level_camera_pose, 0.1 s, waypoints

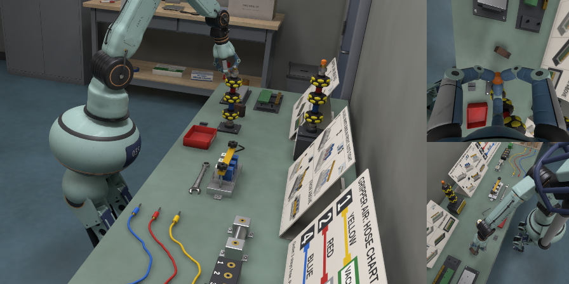R 108 559 1930, 27 94 19, 81 -11 -58, 12, tips 0 -14 131, 12 7 131, -12 7 132. Base. Camera 755, 3 42 91, 100 -8 0
R527640732527594519581489442012t500500500i500500500m500500500 B500500500

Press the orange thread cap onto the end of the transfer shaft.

R529620717518598511582491443000t500512492i483491487m517490486 B499500500
